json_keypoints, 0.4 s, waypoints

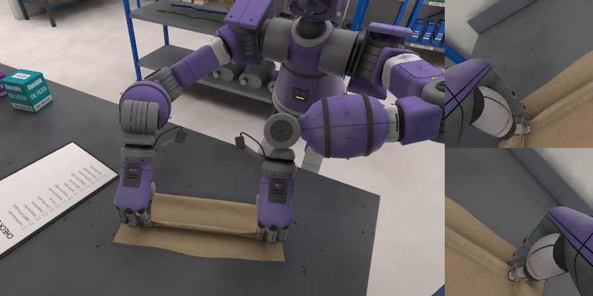R 665 -154 27, 0 0 -100, 93 36 0, 0, tips 15 41 126, 21 52 126, 4 50 127, -13 47 121. L 576 83 27, 0 0 -100, -93 -36 0, 0, tips 16 -38 125, 22 -51 126, 4 -47 125, -13 -47 122. Camera 933 158 564, -68 -34 -65, -46 89 2
{"right": {"points": [665.2, -153.3, 146.7, 655.5, -157.3, 26.8, 674.2, -150.1, 26.7], "thumb": [14.6, 40.6, 126.0], "index": [20.9, 51.7, 126.1], "middle": [4.3, 49.7, 127.0], "ring": [-12.7, 47.1, 121.4]}, "left": {"points": [576.4, 83.2, 146.9, 567.0, 79.5, 26.9, 585.6, 86.8, 26.9], "thumb": [15.6, -38.3, 125.5], "index": [22.1, -50.6, 125.8], "middle": [3.7, -47.1, 125.2], "ring": [-12.6, -47.0, 121.7]}}

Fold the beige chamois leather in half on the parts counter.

{"right": {"points": [660.8, -156.4, 146.5, 643.3, -162.7, 25.2, 691.3, -144.1, 28.3], "thumb": [14.7, 16.7, 126.0], "index": [21.2, 80.9, 127.1], "middle": [3.2, 81.0, 126.9], "ring": [-14.7, 77.5, 123.6]}, "left": {"points": [570.2, 81.1, 147.8, 552.6, 73.9, 26.3, 602.0, 93.2, 29.6], "thumb": [14.5, -13.2, 125.5], "index": [21.9, -77.5, 127.7], "middle": [3.6, -82.2, 127.1], "ring": [-13.6, -83.6, 123.9]}}
